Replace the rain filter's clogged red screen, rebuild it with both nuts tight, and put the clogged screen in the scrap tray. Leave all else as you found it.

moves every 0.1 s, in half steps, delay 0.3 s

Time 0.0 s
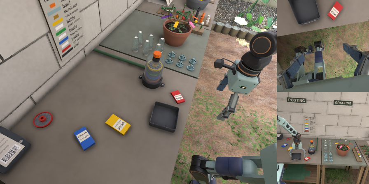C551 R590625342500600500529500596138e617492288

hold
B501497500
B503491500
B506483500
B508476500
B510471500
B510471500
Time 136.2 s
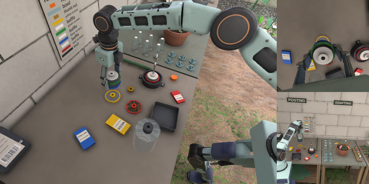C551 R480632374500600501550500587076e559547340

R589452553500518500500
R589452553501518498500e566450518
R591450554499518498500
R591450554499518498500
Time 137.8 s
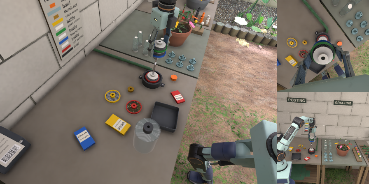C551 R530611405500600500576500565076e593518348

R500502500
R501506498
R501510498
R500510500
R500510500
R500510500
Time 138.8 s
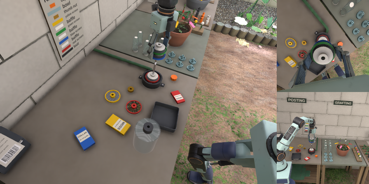C551 R530615405500600500576500565076e593519349

R500510500
R500512500
R500510500
R500510500
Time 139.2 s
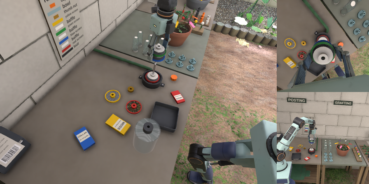C551 R530617405500600500576500565076e592520349

R500510500
R500510500
R500510500
R500510500
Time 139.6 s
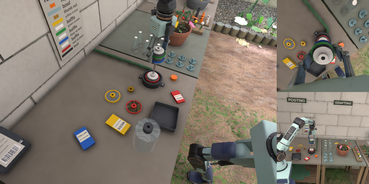C551 R530620405500600500576500565076e592521350

R500510500
R500510500
R500512500
R501512498
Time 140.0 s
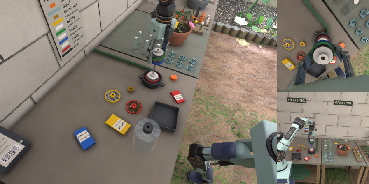C551 R530622405500600500576500565076e591521350

R501512498
R500510500
R500510500
R500510500
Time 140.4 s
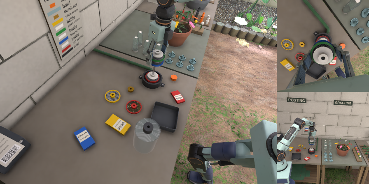C551 R530624405500600500576500565076e591522351

R500510500
R500510500
R500510500
R500510500
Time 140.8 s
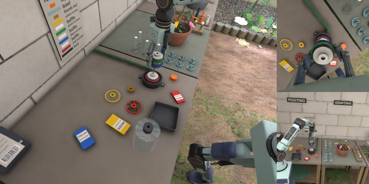C551 R530627404500600500576500565076e591523351

R500510500
R500510500
R500510500
R500512500
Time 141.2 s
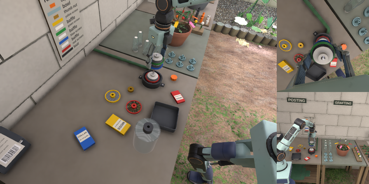C551 R530629405500600500576500565076e590524352

R500512500
R500510500
R500510500
R500510500
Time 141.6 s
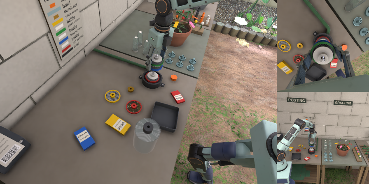C551 R530632405500600500576500565076e590525352

R500510500
R501510498e507506506
R501510498e506506508
R500510500e501504504
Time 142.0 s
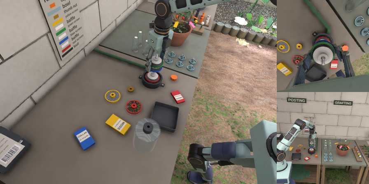C551 R530634405500600500576500565076e589526353

R500512500
R500512500
R500510500
R500510500
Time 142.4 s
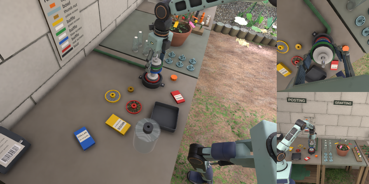C551 R530636405500600500576500565076e590527354

R500510500
R500510500
R500510500
R500512500
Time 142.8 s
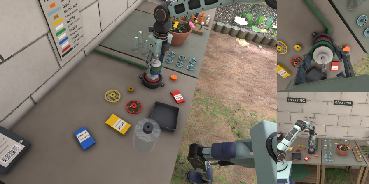C551 R530639405500600500576500565076e589528355

R500510500
R500510500
R500510500
R500510500
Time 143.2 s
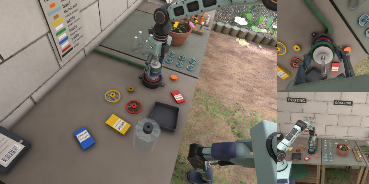C551 R530641405500600500576500565076e589529355

R500510500
R500510500
R500510500
R500510500
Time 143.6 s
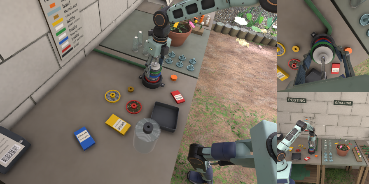C551 R530644405500600500576500565076e588530356

R500512500
R500512500
R500500500
hold
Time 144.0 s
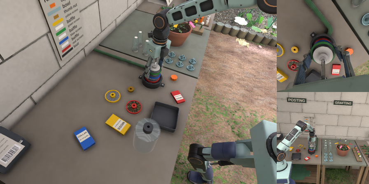C551 R530646405500600500576500565076e588531356

hold
hold
hold
hold
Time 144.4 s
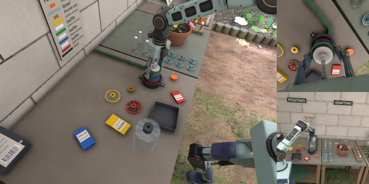C551 R530646405500600500576500565076e588531356

R500500500500500500515
hold
hold
hold
hold
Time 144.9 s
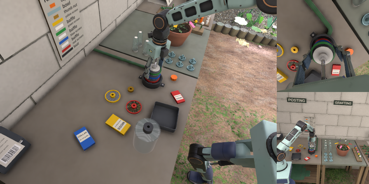C551 R530646405500600500576500565084e588531356

hold
R500476500
R500448500
R500424500
R500414500
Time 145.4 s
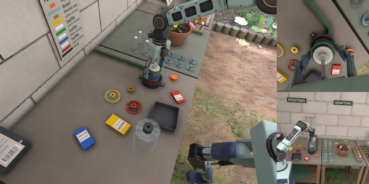C551 R530646405500600500576500565092e588531356

R500410500
R500410500
R500412500
R494416498500500500492
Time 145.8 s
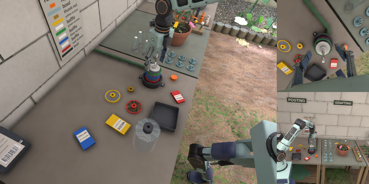C551 R530629405500600501576500565092e590525352

R472436482500494500500
R443464466498488499482
R418498451498484499500
R407526444500482500483e447532498
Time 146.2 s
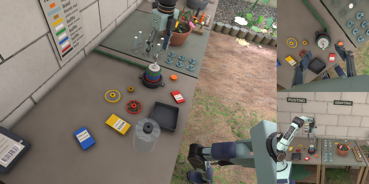C551 R529610404500600501576500565087e593518348

R398538440500480500500e441542497
R398538441500480500482e434548493
R398538440502480501500e431552486
R402538441502480501485e432556482
